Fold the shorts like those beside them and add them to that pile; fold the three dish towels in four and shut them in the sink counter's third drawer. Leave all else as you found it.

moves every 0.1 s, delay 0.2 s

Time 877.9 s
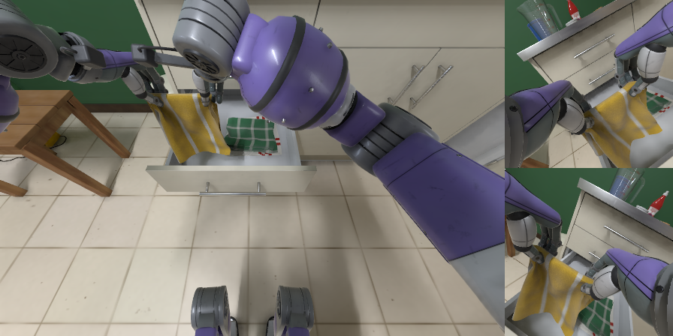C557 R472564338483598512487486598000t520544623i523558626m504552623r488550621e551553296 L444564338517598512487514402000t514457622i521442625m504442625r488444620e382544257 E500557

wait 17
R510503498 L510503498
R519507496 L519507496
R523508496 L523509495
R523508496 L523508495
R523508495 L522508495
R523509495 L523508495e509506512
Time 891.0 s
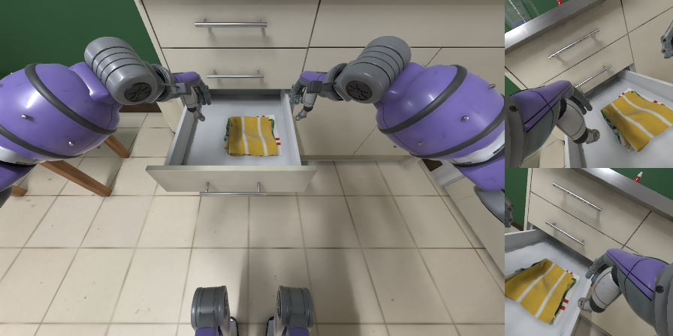C557 R532576346482597516488481598042t515518624i521576625m504575625r488576621e601556271 L463576346517597516488518402040t515480624i521425625m504425625r488424622e394553270 E500557

hold
R500500500 L500500500
hold
hold
R500499500 L500498500
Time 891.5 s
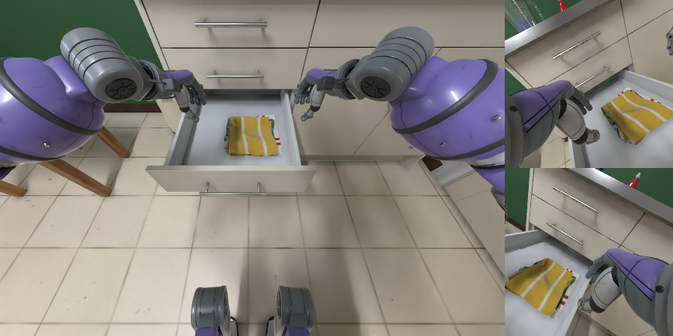C557 R532575346482597515488482598042t515518624i521576625m504575625r488576621e602555270 L462576345517597515487518402042t515481624i521425625m504425625r488424622e392552269 E500557

R500495500e498498499 L500494500e502498499
R500489500e495496497 L500489500e504496498
R500484500e494493496 L500485500e505493496
R500481499e493488496 L500481500e506489496
R501477500e493485496 L500477500e506485496
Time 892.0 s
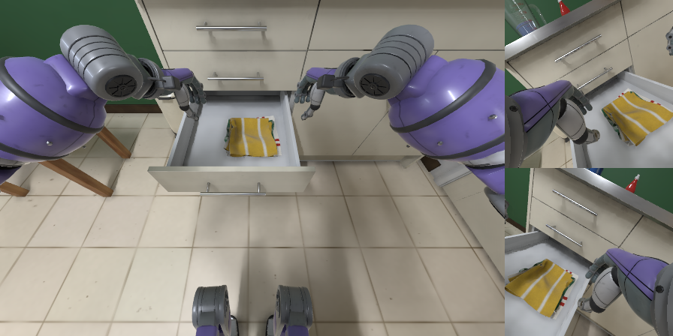C557 R532575347482597515487482598042t515518624i521576625m504575625r488576621e600557271 L462575346518597515487518402042t515481624i521425625m504425625r488424622e394554269 E500557

R500472500e493482497 L500472500501500500500e507483496
R500475500e494482496 L500475500e506483496
R500476500e495481496 L500477500e506482496
R500478500e495481496 L500478500e505481496
R500479500e495481496 L500479500e505481497
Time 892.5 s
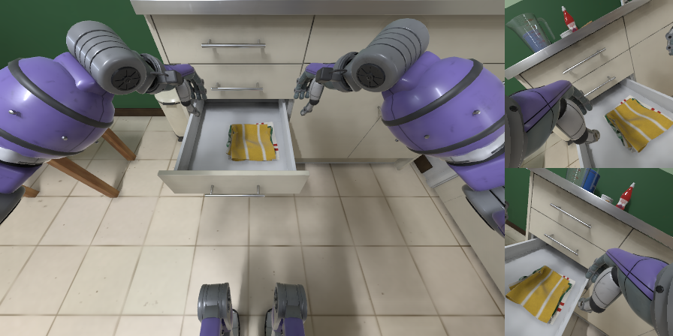C557 R532575351482597515487482598042t515518624i521576625m504575625r488576621e597562274 L462575351518597516487518403042t515481624i521425625m504425625r488424622e397560272 E500557

R500481500e496482496 L500480500e504482497
R500481500e497482496 L500481500e504482497
R500480500e496482497 L500481500e504483497
R500480500e496482497 L500479501e505482497
R500479500e496481497 L500479500e505481498
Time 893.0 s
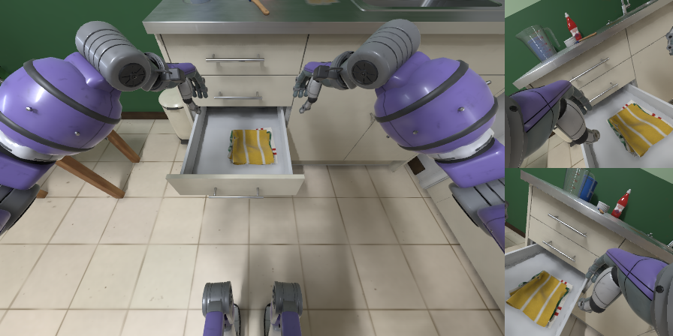C557 R532576355482597515488482598042t515518624i521576625m504575625r488576621e595564276 L462576354518597516487518403042t515481624i521425625m504425625r488424622e399562274 E500557

R500480500e496482497 L500481500e504482498
R500481501e496482497 L500481500e504482498
R500481501e496482497 L500480500e504482498
R500479500e496481498 L500479500e504482498
R500478500e497481498 L500478500e504481499
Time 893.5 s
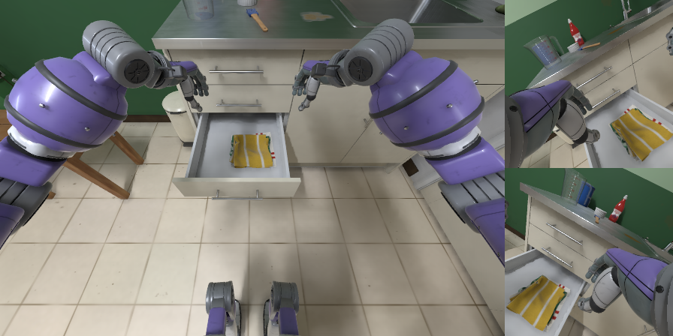C557 R532577358482597515487482598042t515518624i521576625m504575625r488576621e593565277 L462577357518597516487518403042t515481624i521425625m504425625r488424622e402562275 E500557

R500480500e497482498 L500480500e504482499
R500478500e496482499 L500478501e504482499
R500479500e496483498 L500480500e504483499
R500480500e496483498 L500480500e504483499
R500481500e496483498 L500481500e504483499
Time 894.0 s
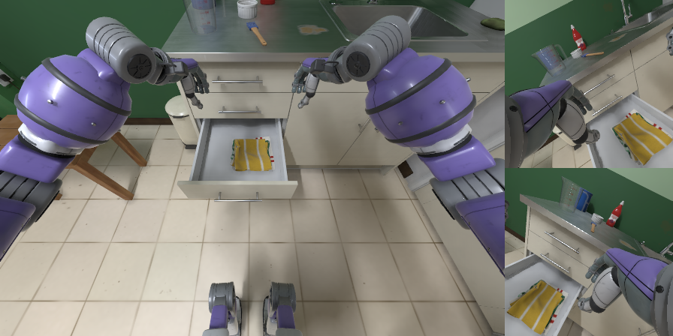C557 R532576360482597515488482598042t515518624i521576625m504575625r488576621e590566279 L462576360518597516487518403042t515481624i521425625m504425625r488424622e404564277 E500557

R500480501e496482499 L500479500e505483499
R500481500e496483498 L500481500e505484499
R500483500e495484497 L500483500e505485498
R500488500e495487496 L500488500499500500500e505487497
R500494500e495494497 L500494500e505494498
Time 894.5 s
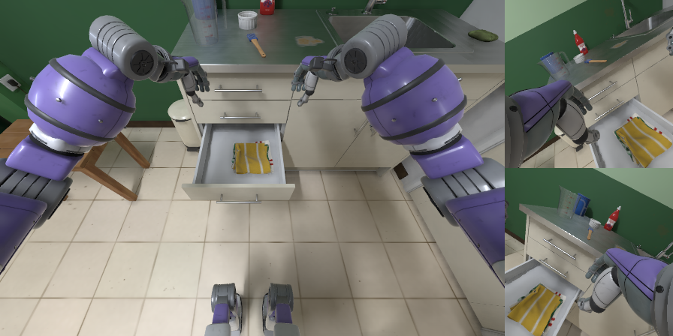C557 R532577363482597515488482598042t515518624i521576625m504575625r488576621e588569280 L462577362518597516487518403042t515481624i521425625m504425625r488424622e406567279 E500557

Re496500499 Le504501499
hold
hold
hold
hold
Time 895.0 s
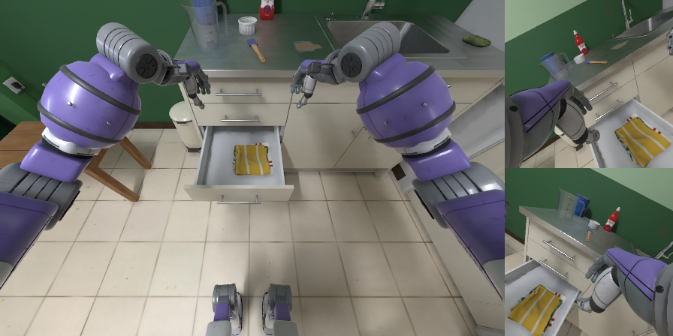C557 R532579364482597515488482598042t515518624i521576625m504575625r488576621e587570280 L462579363518597515487517402042t515481624i521425625m504425625r488424622e408568279 E500557

R495497496500502499500r500499500 L501499499500502501500t500499500i500501500m500501500r500501500
R490495492499505498500t500504500i500498500m500498500r500498500 L502498497500503502500i499500500
R488494491499507497500t500501500m500499500 L502498496499504503500t501495500i500503500m500502500
R489494491500507497500t500504500m500499500 L503498496499504503500t500499500i500502500r500501500
R488495491500507497500t501509498i500495499m500497499r500499500 L503498497500504503500t500496500i500502500r500501500
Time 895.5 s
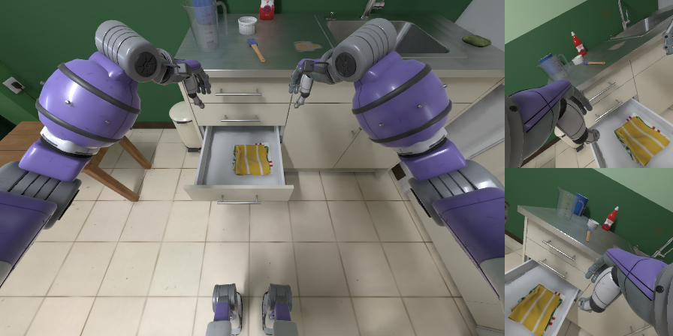C557 R529577361485598515493483598039t515520624i521574625m504574625r488575621e585570281 L463578362516598514483517403039t515480624i521425625m504426625r488425622e407567279 E500557

R489494491499507497500t500501500i500499500m500499500r500499500 L503498497500504503500t500501500r500502500
R488494491499507497500t500504500i500497500m500498500 L503498497499504503500
R489495491500507498500t499496502i500501501r500499500 L503498497499504503500t500499500
R488495490500507498500t500502500i500499500 L503498496500504503500t500499500i500501500m500501500
R489494491499506497500t500499500i500501500r500498500 L503498496500504503500t500499500i501500500r500501500
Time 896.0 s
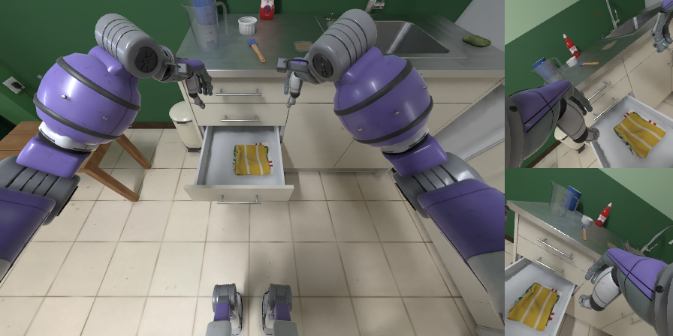C557 R524574356492598517505484599032t515525624i521571625m504572625r488573621e579570285 L464578360511599512475514404036t515479624i521427625m504427625r488427622e408566280 E500557

R488494491499506497500t500499500 L503498497499503502500t500496499i500503499m500502499
R488495491499507497500t500499500 L503498497499503502500t500499500i500502500m500502500r500502500
R489495491500507497500t500499500i500499500m500499500 L502499497500504503500t500496500m500501500
R488495491500507497500i500498500r500499500 L503498496500504503500t500501500m500501500
R488494491499507497500t500503500i500499500 L503498496499504503500t500497500i500501500
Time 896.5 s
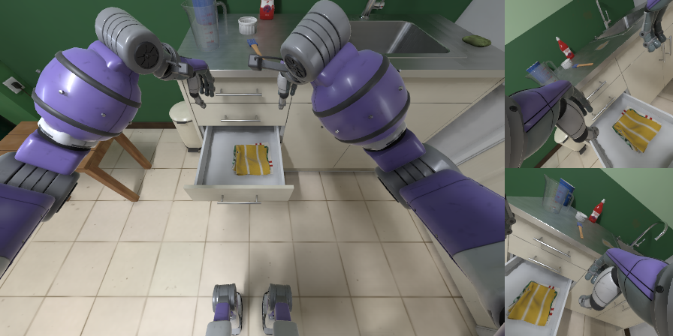C557 R517571351500599517518484597033t515523624i521571625m504571625r488571621e571569289 L466577358506599511467512406030t515475624i521430625m504429625r488429622e408565281 E500557

R489495492499506497500t500501500i500499500m500499500 L503498497499504502500t500501500
R493497495t500503500i500499500 Lt500501500
Rt500499500 L501500499500501501500
hold
hold
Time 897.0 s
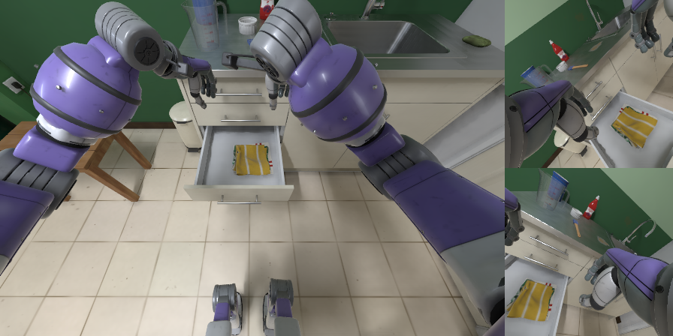C557 R514570348504599516524484596030t515525624i521569625m504570625r488571621e565567292 L467576357504599510463510408031t515476624i521430625m504430625r488429622e408564282 E500557

hold
B498498495
B496494487
B493489477
B491485468
B488481459
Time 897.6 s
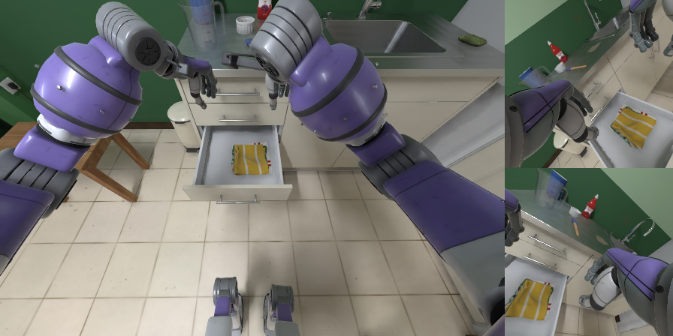C557 R514570348504599516524484596031t515524624i521569625m504570625r488571621e567567291 L467576357504599510463510408031t515476624i521430625m504430625r488429622e410564282 E500557

B485478451
B483475443
B481472437
L500499500 B479469431
B477467426
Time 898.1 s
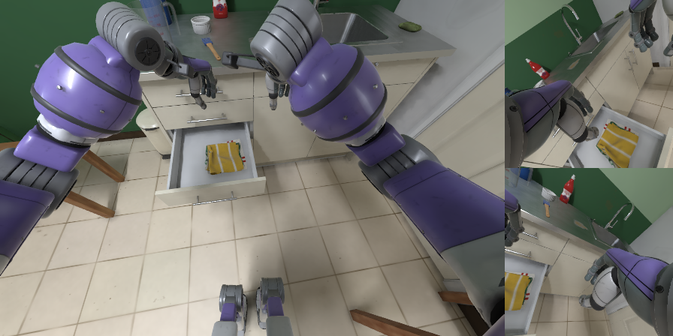C557 R514570348504599516524484596031t515524624i521569625m504570625r488571621e565567292 L467576357504599510463510408031t515476624i521430625m504430625r488429622e408564282 E500557

B476466423
R499499499500501500500 B474464419
B474463417
B474463417
R500500500 B474463416
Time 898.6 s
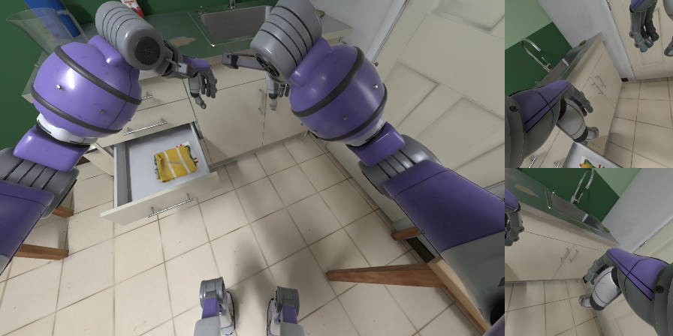C557 R514570348504599516525484596031t515524624i521569625m504570625r488571621e564567292 L467576357504599510463510408031t515476624i521430625m504430625r488429622e408564282 E500557

B474464418
B475466422
B477468425
B479470431
B481472437
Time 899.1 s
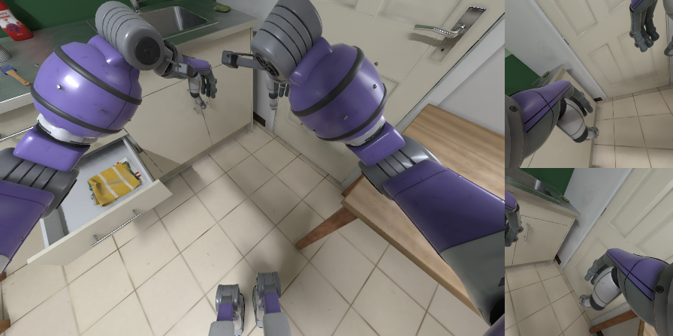C557 R514570348504599516525484596031t515524624i521569625m504570625r488571621e568567289 L466576357503599510463510408031t515476624i521430625m504430625r488429622e412564283 E500557

B483474443
B485478450
B488482460
B491486469
B494489477
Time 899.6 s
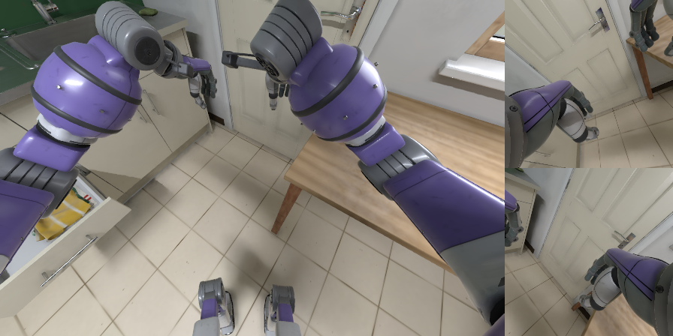C557 R514570348503599516525484596031t515524624i521569625m504570625r488571621e566567291 L466576357503599510463510408031t515476624i521430625m504430625r488429622e409564283 E500557

B496494486
B499497495
B502497495
B505494489
B507490481
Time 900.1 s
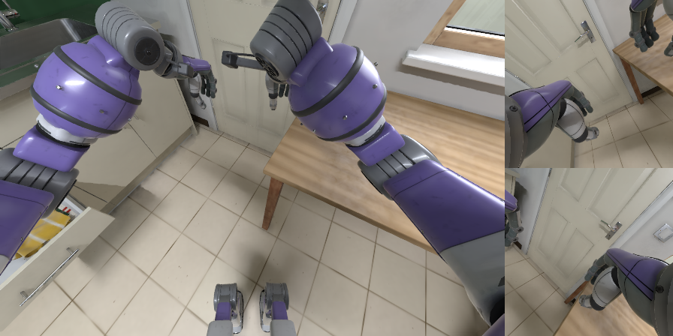C557 R514570348504599516525484596031t515524624i521569625m504570625r488571621e565567293 L467576357504599510463510408031t515476624i521430625m504430625r488429622e408564283 E500557

B509485474
B511481467
B513478461
B515474454
B517472450
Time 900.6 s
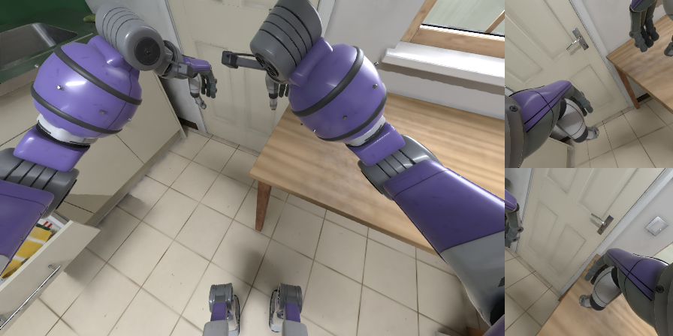C557 R514570348504599516525484596031t515524624i521569625m504570625r488571621e567567292 L467576357504599510463510408031t515476624i521430625m504430625r488429622e411564285 E500557

B519468444
B520466441
B521464437
B522463434
B523461431
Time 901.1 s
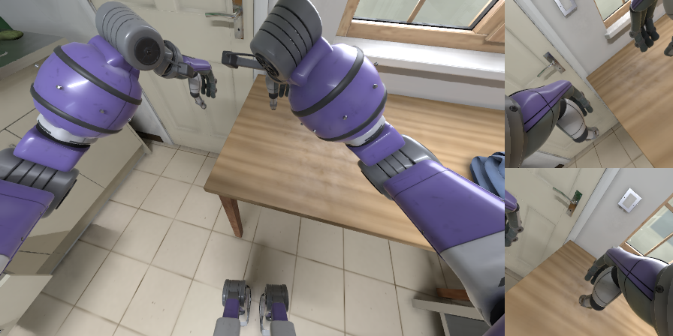C557 R514570348504599516525484596031t515524624i521569625m504570625r488571621e568567292 L467576357504599510463510408031t515476624i521430625m504430625r488429622e412564285 E500557

B523459429
B524458427
B523459428
B523459428
B523460430
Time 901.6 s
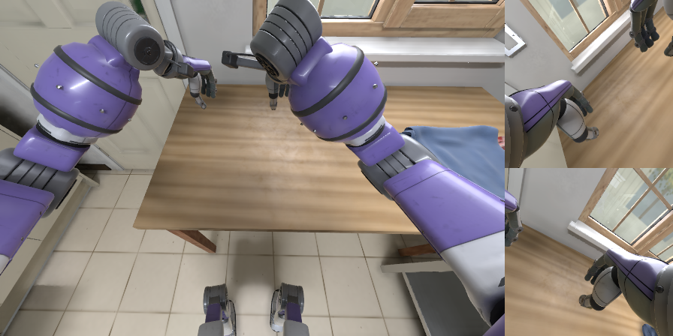C557 R514570348504599515525484596031t515524624i521569625m504570625r488571621e569567292 L467576357504599510463510408031t515476624i521430625m504430625r488429622e412564286 E500557

B523461431
B522462433
B521464437
B520466440
B519469444
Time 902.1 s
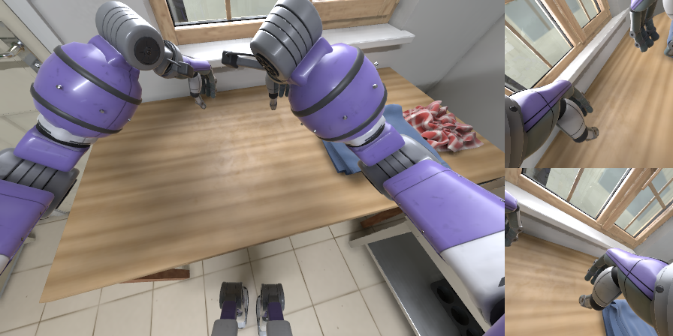C557 R514570348504599515525484596031t515524624i521569625m504570625r488571621e568567292 L467576357504599509463510408031t515476624i521430625m504430625r488429622e411563285 E500557

B517472450
B515475456
B513478461
B511482468
B509485474
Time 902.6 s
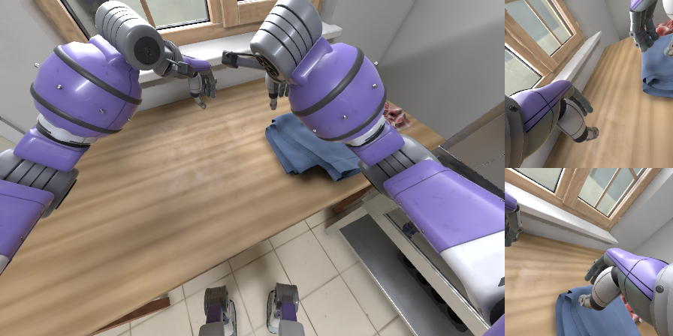C557 R514570348504599515525484596031t515524624i521569625m504570625r488571621e566567292 L467576357503599510463510408031t515476624i521430625m504430625r488429622e410564284 E500557

B507489481
B504494488
B502498495
hold
hold
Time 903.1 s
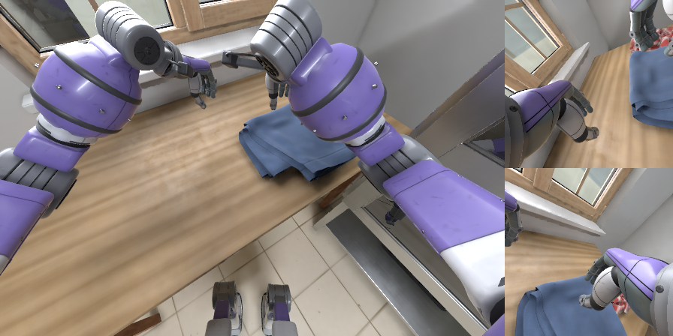C557 R514570348504599515525484596031t515524624i521569625m504570625r488571621e564567292 L466576357503599510463510408031t515476624i521430625m504430625r488429622e408564282 E500557

hold
hold
E492492
E472469
E447440
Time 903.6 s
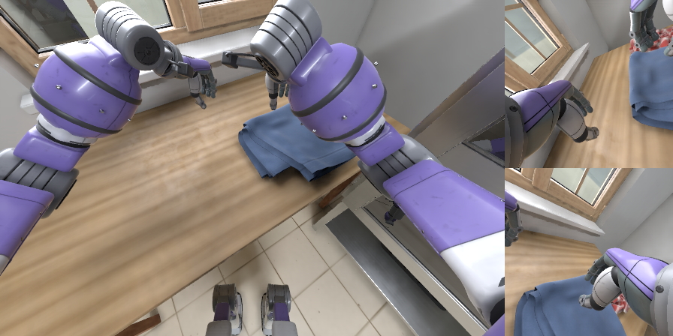C557 R514570348504599516525484596031t515524624i521569625m504570625r488571621e564567292 L466576357504599510463510408031t515476624i521430625m504430625r488429622e408564282 E500557

E429419
E429419
E448441
hold
hold
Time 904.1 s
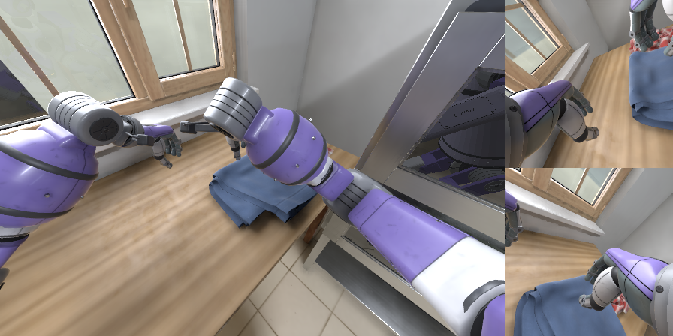C538 R481576344499599516497484599031t515524624i521569625m504570625r488571621e545573305 L433582339501599510490510401031t515476624i521430625m504430625r488429622e398570251 E484539

hold
hold
hold
hold
R504500496500497504500 L500500502
R508500491500494509500 L501501504
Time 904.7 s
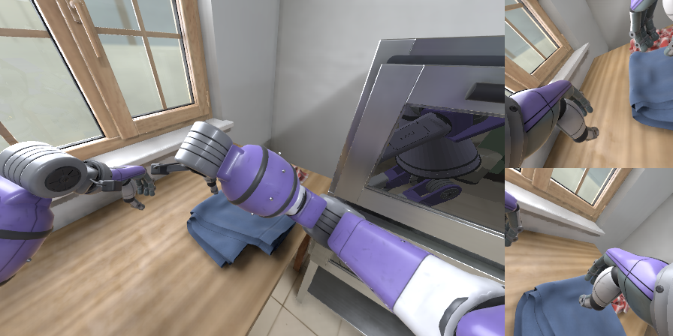C534 R474577342498599516491484598031t515524624i521569625m504570625r488571621e540575307 L426584335500599510497510401031t515476624i521430625m504430625r488429622e397571244 E480534

R511500489501492511500 L502501506
R510500489501492511500 L501501506
R509500489500492511500 L500501505
R509500489500492511500 L500501505
R510500489501492511500 L501500505
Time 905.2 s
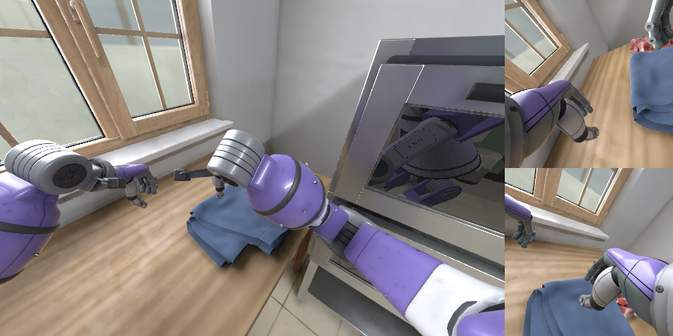C534 R477577337478596516481480596031t515524624i521569625m504570625r488571621e552582303 L427584337500599510497510401031t515476624i521430625m504430625r488429622e398571246 E480534

R510500489501493511500 L501500506
R510501489500493511500 L501500506
R510501490500492511500 L501501505
R510501490500492511500 L501501505
R509500490501492511500 L501501505
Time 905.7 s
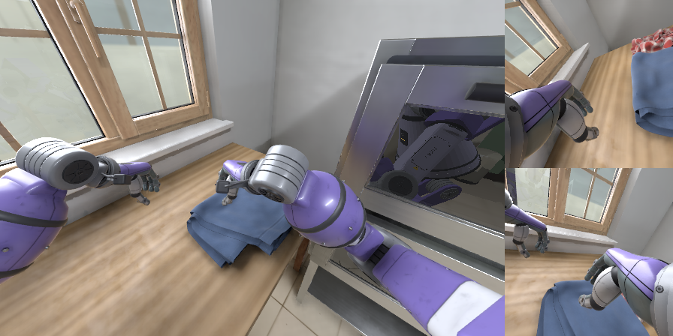C534 R482577331458590512472474593031t515524624i521569625m504570625r488571621e568588294 L427585340500599510497510401031t515476624i521430625m504430625r488429622e399571248 E480534

R509500489501492511500 L501500506
R510501489500493511500e531502477 L501501505
R510501490500493511500 L501501505
R509501490501492511500 L501501505
R509501490501492511500 L501501505
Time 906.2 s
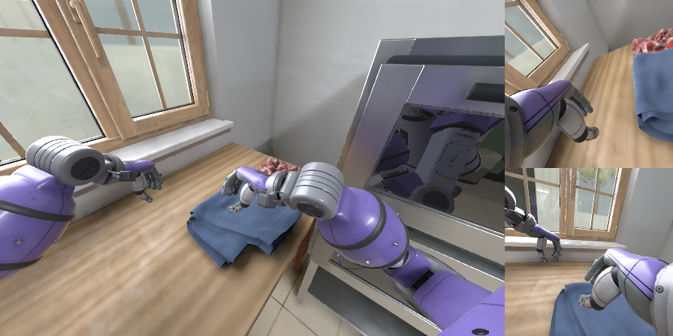C534 R486577325440579506465467588031t515524624i521569625m504570625r488571621e583590282 L428585343500599510497510401031t515476624i521430625m504430625r488429622e401571251 E480534

R509501490500492511500 L500501505500501500500
R509501490500492511500 L501500506
R509501491500493510500 L501500506
R506501495500496507500
hold
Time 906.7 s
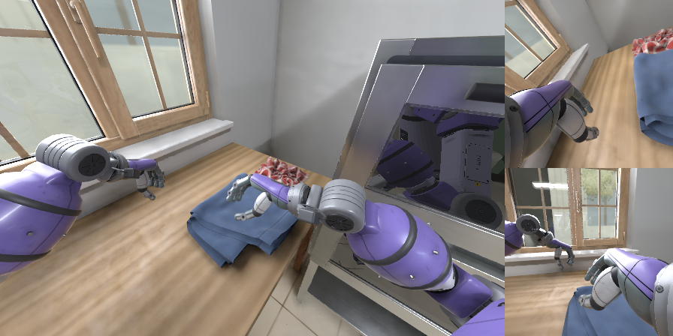C534 R491576319424565496460458582031t515524624i521569625m504570625r488571621e597588270 L428585346500599510496510401031t515476624i521430625m504430625r488429622e402570253 E480534

hold
hold
hold
Re490513495
Re478525489
Re471529487
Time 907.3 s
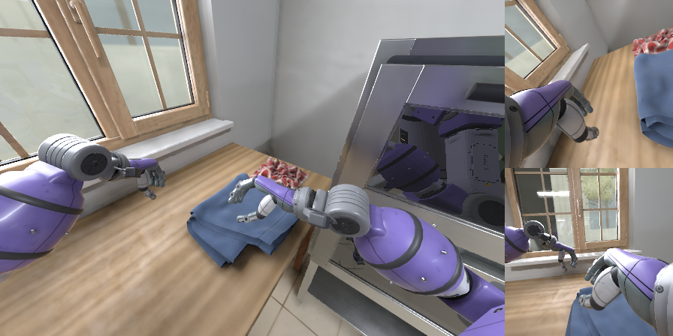C534 R491577319423564496460458581031t515524624i521569625m504570625r488571621e596589268 L428585346500599510496510401031t515476624i521430625m504430625r488429622e402570253 E480534

Re468529486
Re465528487
Re462525487
Re460522488
Re458519489
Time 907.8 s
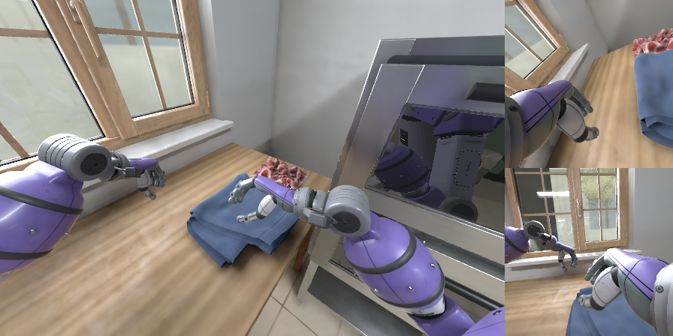C534 R491576319423564496460458581031t515524624i521569625m504570625r488571621e579604261 L428585346500599510496510401031t515476624i521430625m504430625r488429622e402570253 E480534

Re456517490
Re457513492
Re470507495
hold
R500500500
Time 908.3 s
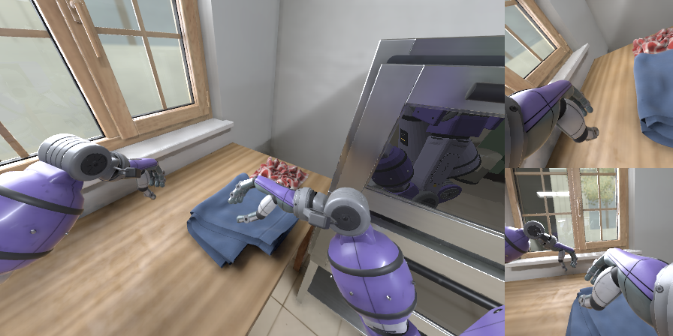C534 R491577319423564496460458581031t515524624i521569625m504570625r488571621e558612256 L428585346500599510496510401031t515476624i521430625m504430625r488429622e402570253 E480534

hold
hold
R488499499501501499500e500500503 L492501503
R477499498501503498500e499499507 L484502507
R471500497501504498500e498499508 L480503508
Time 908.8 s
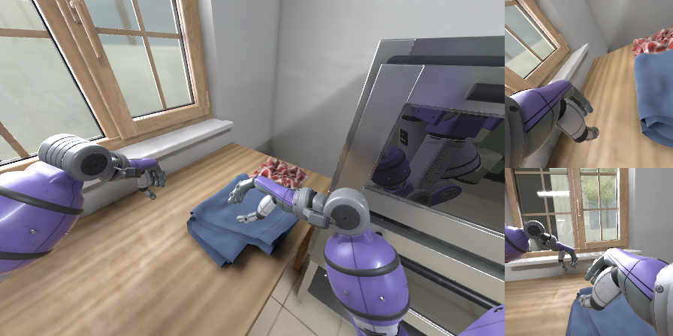C534 R489577319424565497461458582031t515524624i521569625m504570625r488571621e558612256 L427586346500599510496510401031t515476624i521430625m504430625r488429622e402570253 E480534

R472500497500503499500e496498509 L481503508
R473500497500503499500e494498510 L481503508
R473500498501503499500e492498511 L481503508
R472500498501504499500e490498511 L481503508
R473499498501503499500e489497511 L481502508
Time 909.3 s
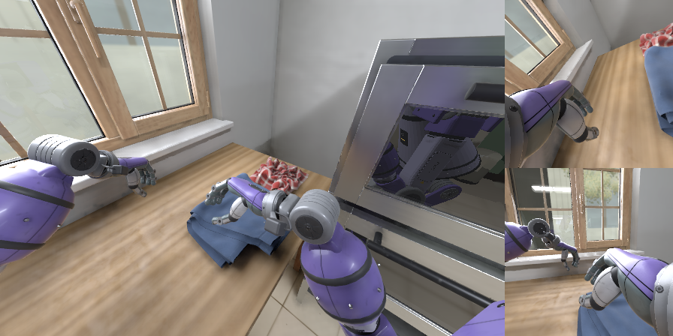C534 R474577318426567502464458583031t515524624i521569625m504570625r488571621e555611261 L417587351500599510496510401031t515476624i521430625m504430625r488429622e401568253 E480534

R483499498501502499500e493498507 L488502505
hold
hold
hold
hold
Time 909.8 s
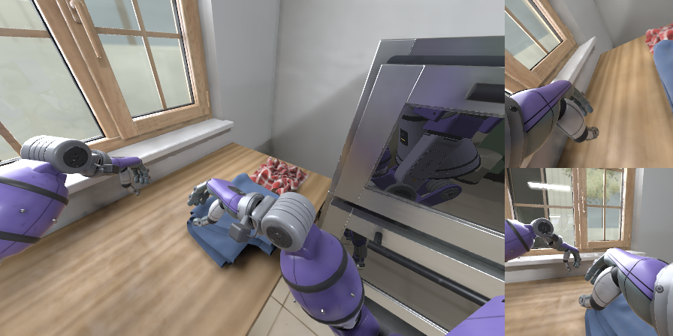C534 R467576317427568505466458584031t515524624i521569625m504570625r488571621e552610265 L412588353500599510496510401031t515476624i521430625m504430625r488429622e401567254 E480534

B505496493
B513488481
B521479468
B528473458
B533468451
L500500501 B534467450
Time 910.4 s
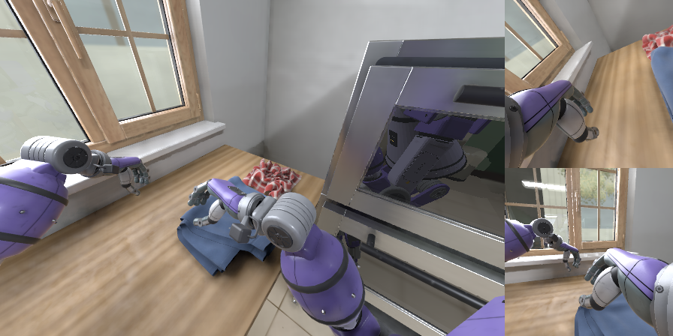C534 R467576317427568505467457584031t515524624i521569625m504570625r488571621e552610265 L412588353500599511496511401031t515476624i521430625m504430625r488429622e402567254 E480534

B532468452
B527472458
B520479468
R499499497500500500500 B512488481
hold
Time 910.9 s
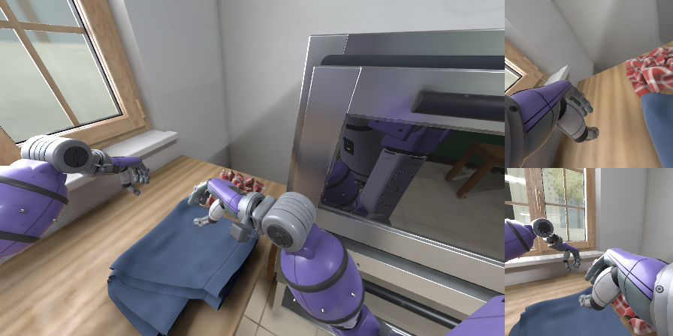C534 R467577317427568505466458584031t515524624i521569625m504570625r488571621e553610265 L412588353500600510496510401031t515476624i521430625m504430625r488429622e402567256 E480534

hold
hold
hold
hold
hold
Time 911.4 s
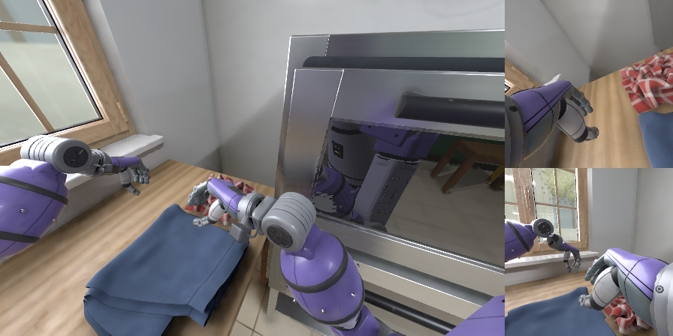C534 R467576317427568505466458584031t515524624i521569625m504570625r488571621e552610265 L412588353500599510496510401031t515476624i521430625m504430625r488429622e401567254 E480534

R500500500
hold
hold
hold
L514506507499504501500
L528511513498507501500
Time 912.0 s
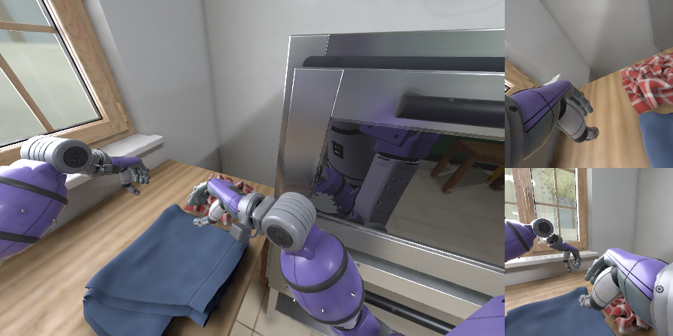C534 R467576317427568505466458584031t515524624i521569625m504570625r488571621e552610264 L412588353500599510496510401031t515476624i521430625m504430625r488429622e401567254 E480534

L535514517498509502500
L534514517498509502500
L534514516498509502500
L533514515498508502500
L529518511499507502500
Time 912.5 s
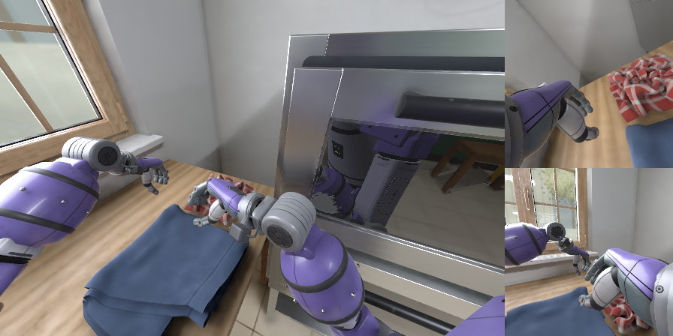C534 R467576317427568505466458584031t515524624i521569625m504570625r488571621e552610264 L426594360499600507482506402031t515476624i521430625m504430625r488429622e411567263 E480534

L526524507499507503500
L524526504499507503500
L523525504499507502500
L515525502
L505523501500501501500
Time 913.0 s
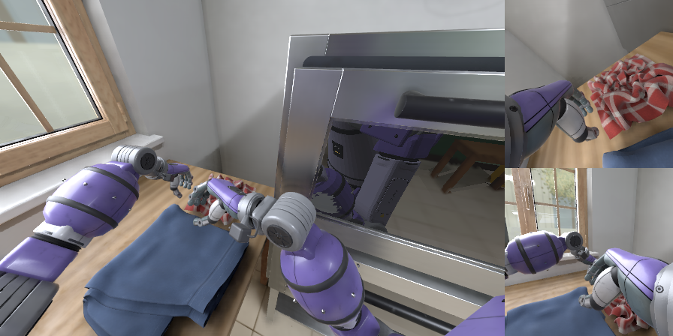C534 R467576317427568505466458584031t515524624i521569625m504570625r488571621e552610265 L441605364495600504469503405031t515476624i521430625m504430625r488429622e421569268 E480534

L500515500
L500505500500500500500
L500500500
hold
hold
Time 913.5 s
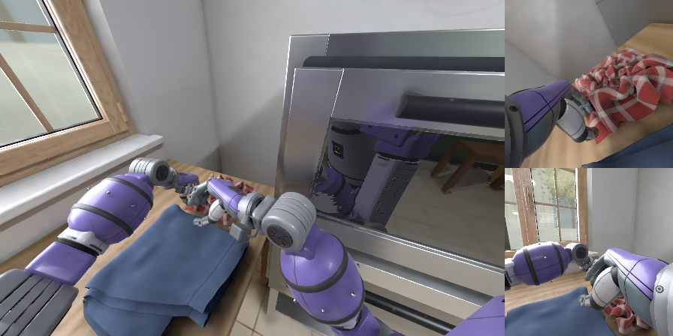C534 R467576317427568505466458584031t515524624i521569625m504570625r488571621e552610265 L443613365494600504467502406031t515476624i521430625m504430625r488429622e423572268 E480534

hold
hold
L499499500
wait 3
L500504500
L500507500
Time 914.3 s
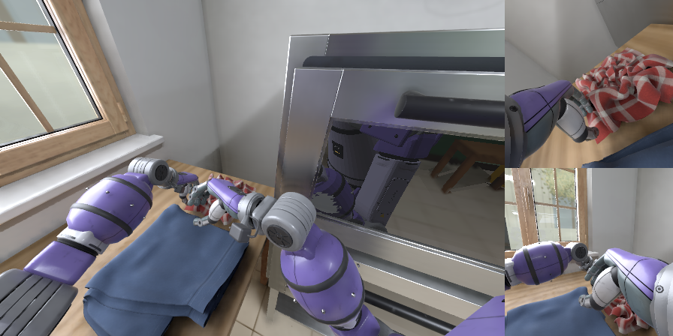C534 R467576317427568505466458584031t515524624i521569625m504570625r488571621e552610264 L443613365494600504467502406031t515476624i521430625m504430625r488429622e423571268 E480534

L500509500
L500508500
hold
L501502500
hold
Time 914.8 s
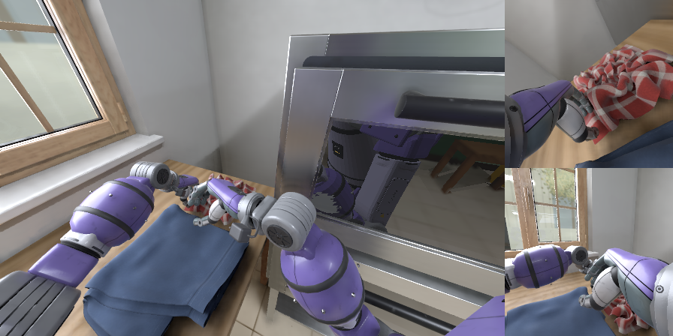C534 R467576317427568505466458584031t515524624i521569625m504570625r488571621e552610264 L443616365494600504467502406031t515476624i521431625m504430625r488429622e423573268 E480534

hold
hold
hold
L500501500
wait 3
L500501500
L500502500
hold
